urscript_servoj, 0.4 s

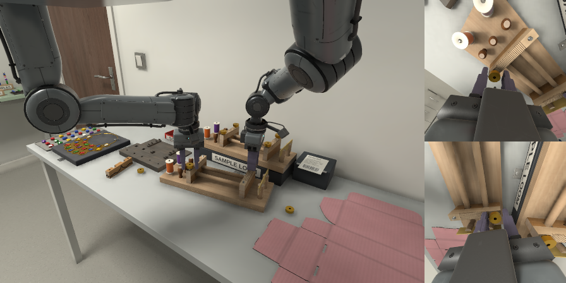R joints 45 2 -64 45 -66 -44 5, 488 -33 92, 0 0 -100, 96 29 0, 33. L joints -5 -2 -26 91 53 -85 14, 358 135 92, 0 0 -100, 66 -75 0, 33. Torso joints 649. Base. Camera -168 -340 503, 73 53 -42, 59 -81 1
servoj([0.7923, 0.0436, -1.1182, 0.7838, -1.1500, -0.7693, 0.0893]) # right
rq_move(166) # right
servoj([-0.0954, -0.0287, -0.4467, 1.5968, 0.9230, -1.4914, 0.2393]) # left
rq_move(165) # left
set_torso([0.649])
set_base([0.000, 0.000, 0.0000])

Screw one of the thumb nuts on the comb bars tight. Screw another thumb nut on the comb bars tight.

servoj([0.8964, 0.0456, -1.3799, 0.7861, -1.1425, -0.5562, -0.6419]) # right
servoj([-0.0672, -0.1264, -0.3944, 1.5407, 1.2369, -1.4220, 0.7605]) # left
set_base([0.000, 0.000, 0.0002])
